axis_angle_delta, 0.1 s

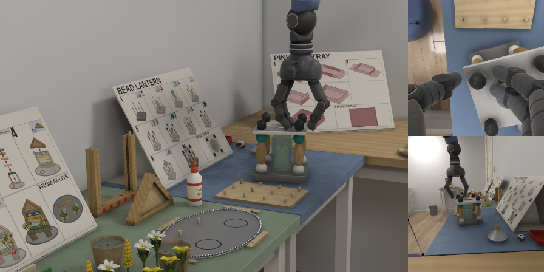R 494 -550 166, 0 1 -100, 87 -50 0, 42, tips 0 -32 176, 15 32 178, -15 32 178. Base. Camera 729 1198 538, 1 -97 -23, -100 -1 -2

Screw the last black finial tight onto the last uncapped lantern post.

position: -0.1 -0.1 0.5; rotation: 0.00 0.00 1.00 17.5; gripper: 4.2; thumb: 0.0 0.0 0.0; index: 0.0 0.0 0.0; middle: 0.0 -0.1 0.0
